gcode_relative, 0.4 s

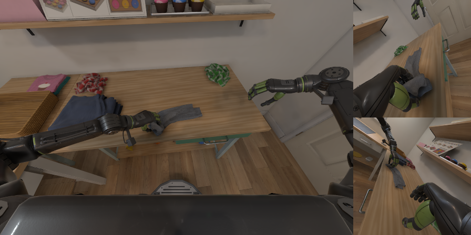R 483 -383 1013, 11 33 -94, 30 89 34, 58, tips 15 10 125, 21 83 126, 4 83 126, -12 83 122, -28 86 109. L 418 117 887, 18 -21 -96, -60 75 -27, 42, tips 15 -18 124, 21 -75 125, 4 -75 126, -13 -76 122, -27 -78 110. Base. Head 0 54. Camera 95 -1 1420, 58 0 -81, 0 -100 0

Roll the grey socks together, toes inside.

T1 G91 G1 X0.0 Y0.0 Z0.0 A0.0 B0.0 C0.0 S57.7
T2 G91 G1 X-0.1 Y0.5 Z-2.4 A0.0 B0.0 C0.0 S41.7
